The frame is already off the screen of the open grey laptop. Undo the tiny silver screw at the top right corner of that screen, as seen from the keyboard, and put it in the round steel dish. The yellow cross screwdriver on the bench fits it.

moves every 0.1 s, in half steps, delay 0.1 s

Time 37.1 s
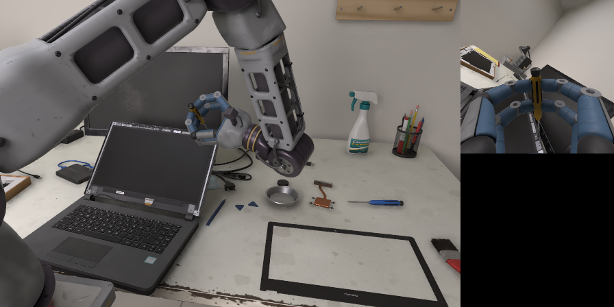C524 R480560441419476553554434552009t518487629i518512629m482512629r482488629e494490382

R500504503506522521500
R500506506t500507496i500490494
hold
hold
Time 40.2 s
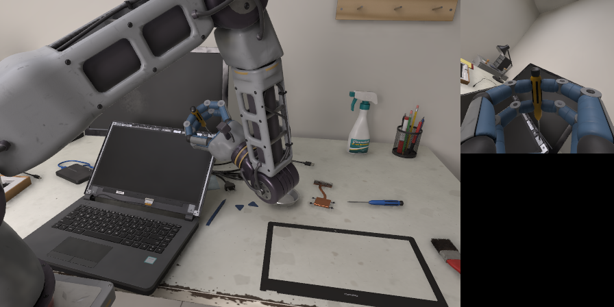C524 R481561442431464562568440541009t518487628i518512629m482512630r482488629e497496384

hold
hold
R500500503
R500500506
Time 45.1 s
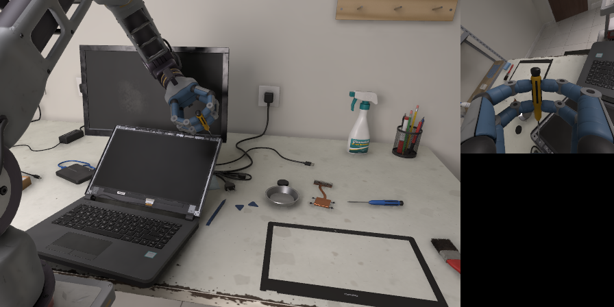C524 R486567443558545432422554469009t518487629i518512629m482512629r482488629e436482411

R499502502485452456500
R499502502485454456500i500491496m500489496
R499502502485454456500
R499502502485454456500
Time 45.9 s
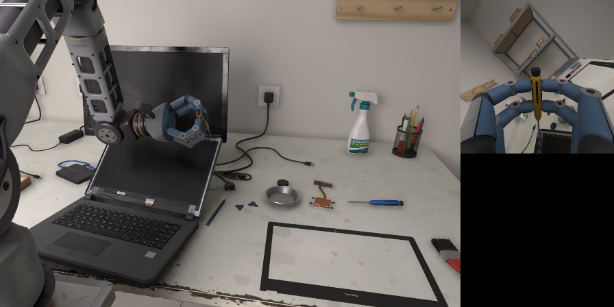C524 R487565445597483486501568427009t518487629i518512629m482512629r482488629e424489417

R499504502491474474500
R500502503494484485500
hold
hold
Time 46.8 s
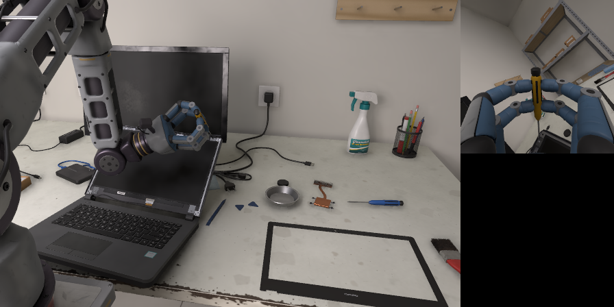C524 R486565445593464507530560426009t518487629i518512629m482512629r482488629e426495421

R494482485
R494478482
R495478481500502503500
R496484486504514514500
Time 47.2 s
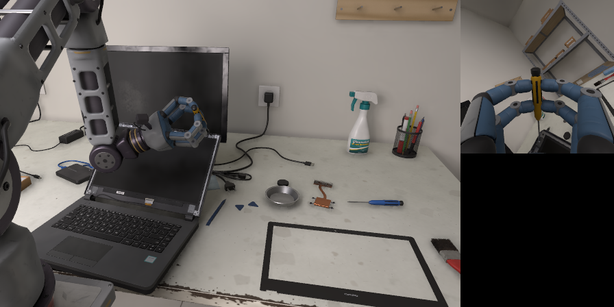C524 R485561442593464508530560426009t518487629i518512629m482512629r482488629e425491419

R498490493509530526500
R498496499515548541500
R503498500519562555500
R503500500521566565500
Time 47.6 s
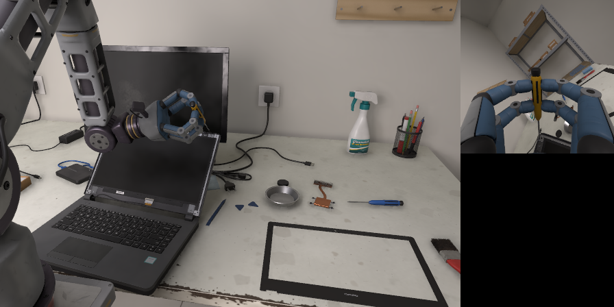C524 R485559440597481486503568427009t518487629i518512629m482512630r482489629e423483413

R503500500523568566500
R500500500521568565500
R503500500521568565500
R501500498523568563500
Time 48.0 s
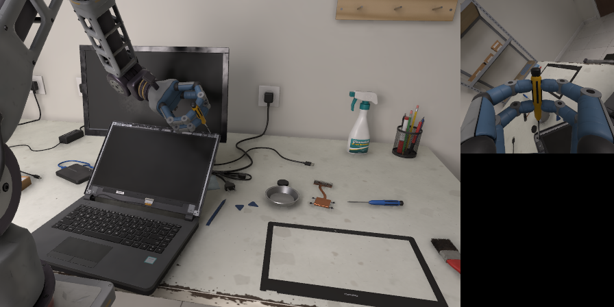C524 R484561438576530442439564453009t518487629i518512629m482512630r482489629e430476407

R501500498523568563500
R501502498521568565500
R503502497521568565500
R501502496518570565500
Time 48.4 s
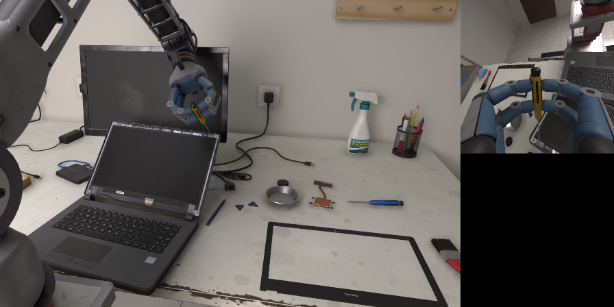C524 R483562438519565426404530501009t518487629i518512629m482512630r482489629e446477405

R501502496518570565500
R501504496520570564500
R500502494521568565500
R500502494520568566500
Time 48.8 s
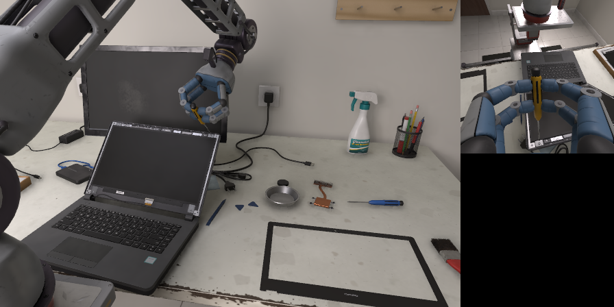C524 R481562438453569444415481548009t518487629i518512629m482512630r482489629e465481400

R500504494520570566500
R500504494517570567500
R498502496518568565500
R497504497520568566500
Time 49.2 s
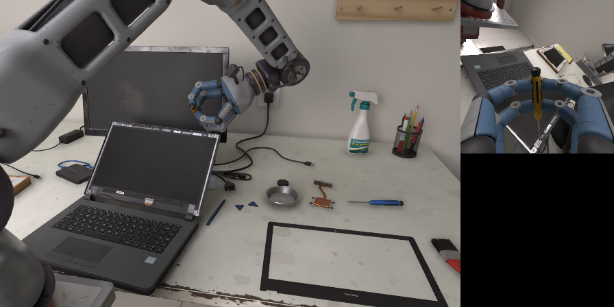C524 R480561439409540489465441573009t518487629i518512629m482512630r482489629e482484390

R497504495520570566500
R498504496520568566500
R497502497520566564500i500490495m500488494r500514491
R497504500516554553500
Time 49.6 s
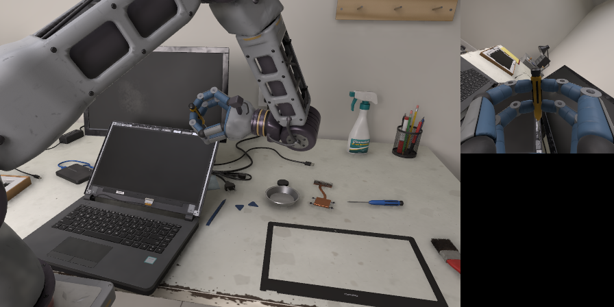C524 R480560440408492539533429563009t518487629i518512629m482512630r482489629e493489382

R498502499510540537500
R500502503506520521500
R500504506502506507500
hold
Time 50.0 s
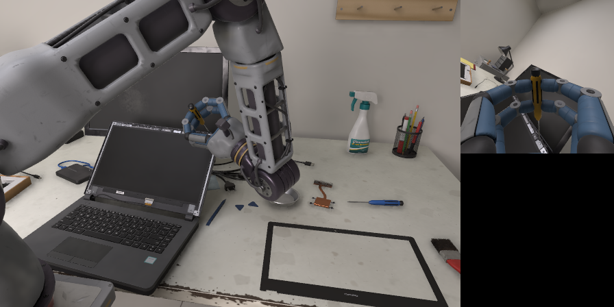C524 R480560441430464562568439541009t518487629i518512629m482512630r482488629e497494383

hold
hold
hold
R500502503
hold
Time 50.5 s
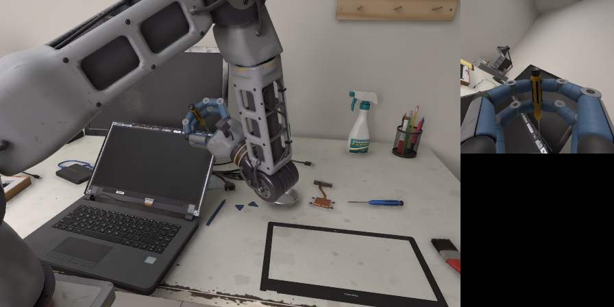C524 R480560442430464562568439541009t518487629i518512629m482512630r482488629e497495383

R500504506
R502504504
R502506504
R502504504
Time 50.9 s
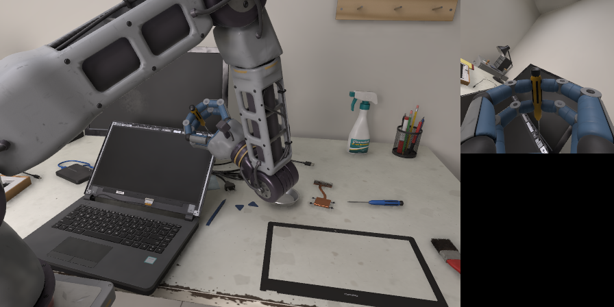C524 R480561443430464562568439542009t518487629i518512629m482512630r482488629e497495384

R500504506
R502508507
R504512508
R504514511
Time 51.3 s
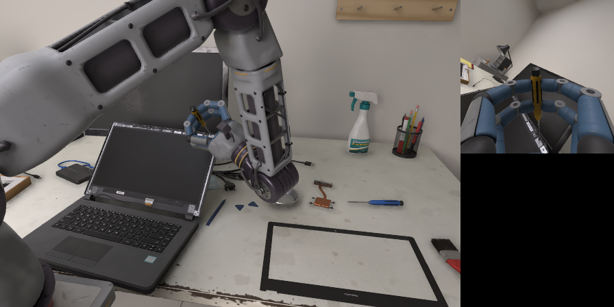C524 R481562444430464562568439541009t518487629i518512629m482512629r482488629e497497385

R503514513
R504514511
R504512508
R502508507
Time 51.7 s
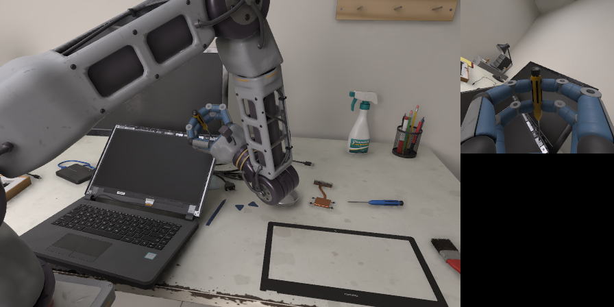C524 R482565446430464562568439541009t518487629i518512629m482512629r482489629e498500386

hold
hold
hold
R498496496
R496492489
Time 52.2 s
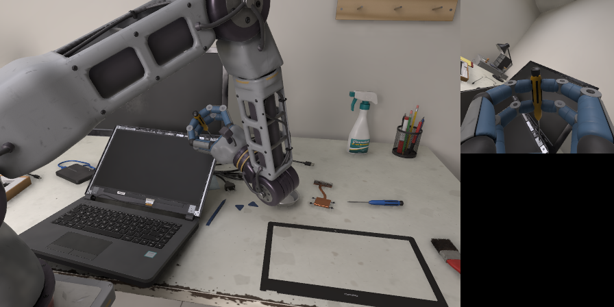C524 R482566447430464562568439541009t518487629i518512629m482512630r482489629e498501387

R496486486
R494482485
R493478481
R494478479
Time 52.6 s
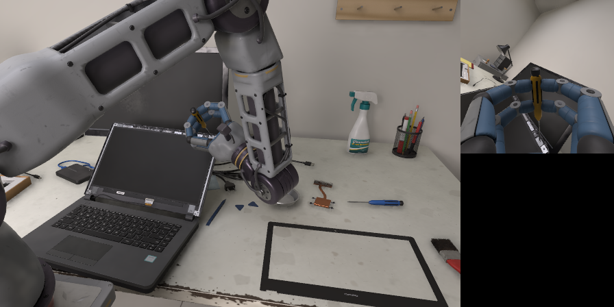C524 R480562443430464562568439541009t518487629i518512629m482512630r482489629e497497385

hold
hold
hold
hold
R500500503
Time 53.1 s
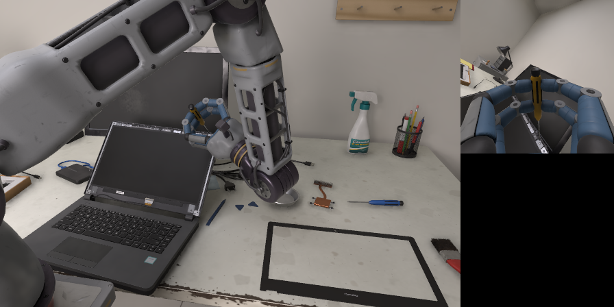C524 R480560441430464562568439541009t518487629i518512629m482512630r482488629e497494383

R500500506
R500502506
R502504504
R502506504
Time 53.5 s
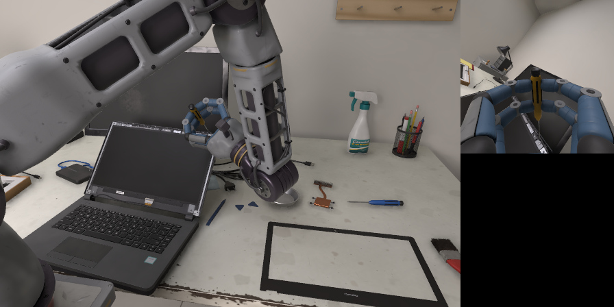C524 R480560442430464562568439542009t518487629i518512629m482512630r482488629e497495383

R502506504
R500504506
R502504507
R504508508
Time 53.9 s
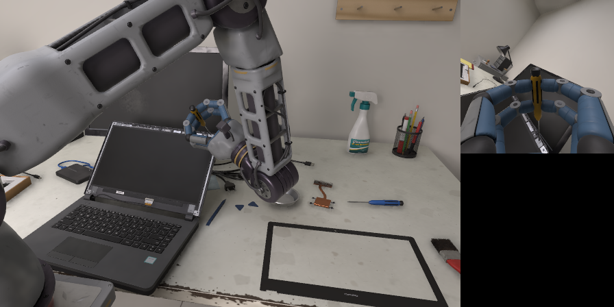C524 R480561443430464562568439542009t518487629i518512629m482512629r482488629e497496384

R504514508
R504516511
R505514512
R504512511
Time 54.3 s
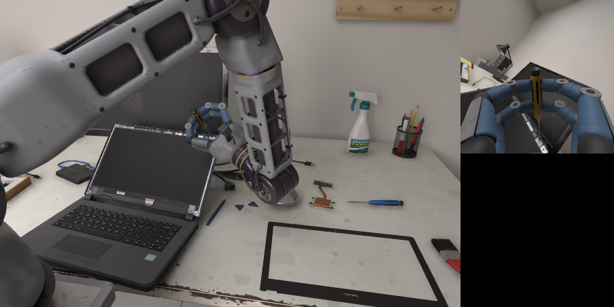C524 R481564445430464562568439541009t518487629i518512629m482512629r482488629e497498386

R502512510
hold
hold
hold
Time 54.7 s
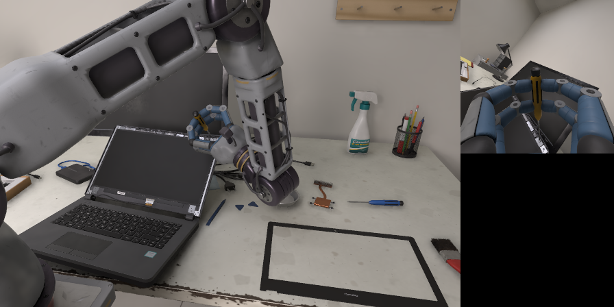C524 R482566447430464562568439541009t518487629i518512629m482512630r482489629e498501387

R498498496
R498492490t500506497i500490494m500488493r500513492
R496486486
R496482483
R494478482
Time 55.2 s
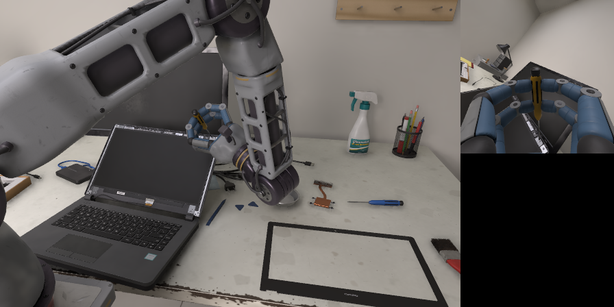C524 R481564445430464562568439541009t518487629i518512629m482512629r482488629e497499385

R495478481
R496488489
hold
hold
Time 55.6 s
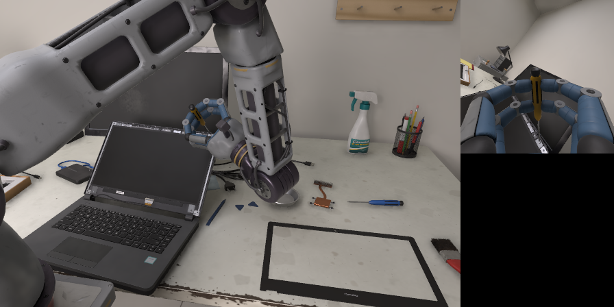C524 R480560441430464562568440541009t518487629i518512629m482512629r482488629e497495383

hold
R500502503
R500502506
R500502506
R500502506
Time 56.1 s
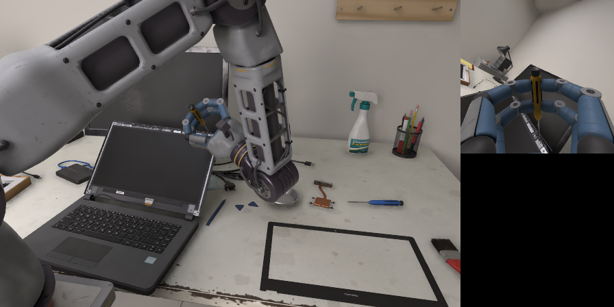C524 R480560442430464562568440542009t518487629i518512629m482512629r482488629e497495383

R502504504
R502504504
R502506504
R500506506
